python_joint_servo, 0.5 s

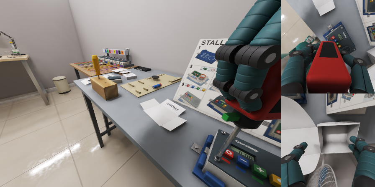R joints 92 78 -83 94 -79 82 -135, 482 -344 167, 0 1 -100, 98 -19 0, 112, tips 0 -65 145, 12 64 146, -12 64 146. L joints 106 37 -76 111 -79 86 45, 344 -9 196, 1 0 -100, 64 -77 1, 35, tips 0 26 145, 12 -26 146, -12 -26 146. Torso joints 482. Base. Head 35 28. Camera 182 52 246, 73 51 -47, 57 -82 0
right.servo_j([1.601, 1.364, -1.443, 1.639, -1.372, 1.431, -2.350])
right.gripper.move(0.112)
right.move_thumb(0.000, -0.065, 0.145)
right.move_index(0.012, 0.064, 0.146)
right.move_middle(-0.012, 0.064, 0.146)
left.servo_j([1.846, 0.653, -1.333, 1.936, -1.382, 1.495, 0.788])
left.gripper.move(0.035)
left.move_thumb(0.000, 0.026, 0.145)
left.move_index(0.012, -0.026, 0.146)
left.move_middle(-0.012, -0.026, 0.146)
torso.move(0.482)
base.move(0.000, 0.000, 0.000)
head.move(0.610, 0.487)

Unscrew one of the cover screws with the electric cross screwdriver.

right.servo_j([1.604, 1.365, -1.441, 1.638, -1.372, 1.433, -2.351])
left.servo_j([1.834, 0.650, -1.346, 1.942, -1.398, 1.485, 0.792])
left.gripper.move(0.020)
left.move_thumb(0.000, -0.010, 0.127)
left.move_index(0.012, 0.005, 0.133)
left.move_middle(-0.012, 0.005, 0.133)
